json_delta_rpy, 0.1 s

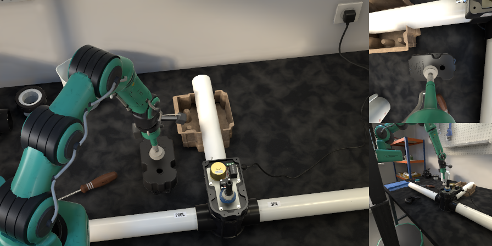R 458 -278 78, 12 -9 -99, -99 -1 -12, 40. Camera -563 -249 1542, 61 -7 -79, -13 -99 -1

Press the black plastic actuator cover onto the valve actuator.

{"arm": {"position": {"x": 0.8, "y": 0.4, "z": -9.2}, "rotation": {"roll": 1.5, "pitch": 1.8, "yaw": 0.0}}}
